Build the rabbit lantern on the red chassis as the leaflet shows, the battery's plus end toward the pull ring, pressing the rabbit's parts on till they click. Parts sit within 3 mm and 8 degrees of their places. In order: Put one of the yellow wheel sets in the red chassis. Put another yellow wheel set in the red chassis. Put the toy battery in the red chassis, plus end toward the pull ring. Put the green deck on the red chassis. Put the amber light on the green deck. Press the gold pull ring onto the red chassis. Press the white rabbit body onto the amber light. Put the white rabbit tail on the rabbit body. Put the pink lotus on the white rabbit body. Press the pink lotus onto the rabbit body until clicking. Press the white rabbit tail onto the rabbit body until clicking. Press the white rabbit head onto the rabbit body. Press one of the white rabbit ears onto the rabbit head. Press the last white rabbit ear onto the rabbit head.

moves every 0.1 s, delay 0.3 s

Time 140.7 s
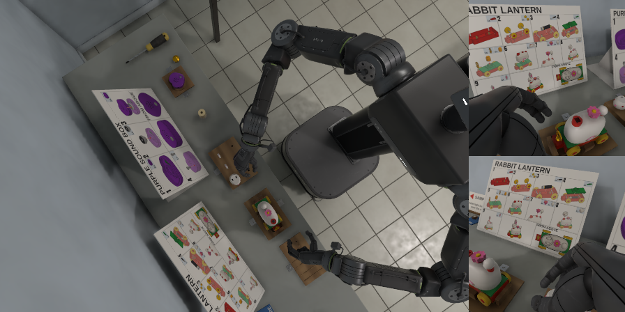C585 R516788263537582456423500436005t513527604i513552605m506536562r492533555l482533549e548748366 L554783205476577560586488550054t513494604i520427605m505427605r491466555l482467550e660752178

R473494568493499494500 L447512550493498501500
R473494567493499494500 L448520549493498501500
R475493565492498495500 L450526548493498501500
R476494563493498495500 L452532546493498500500e450509546
R480494556493498496500 L454535544493498500500e453505547
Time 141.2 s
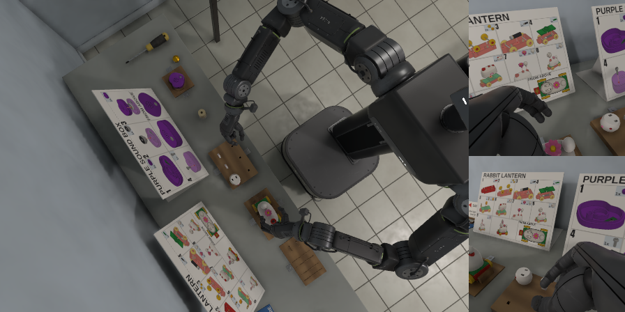C585 R505786290544575450424501435005t513527604i513552605m506536562r492533555l482533550e551733381 L532787225474582551584494554054t513494604i520427605m505427605r491466555l482467550e635762192

R485495545495498496500 L456536542493498500500e456501549
R491497530 L464534536494498501500e463499546
R497499516498499498500 L474530528
R500499507 L485523518
L494515509
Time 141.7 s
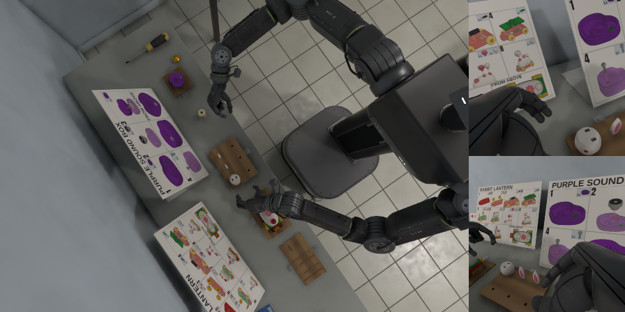C585 R496784311549568445425499433005t513527604i513552605m506536562r492533555l482533550e555733384 L512800242472586543583499556054t513494604i520427605m505427605r491466555l482467550e616764211

hold
hold
hold
hold
hold
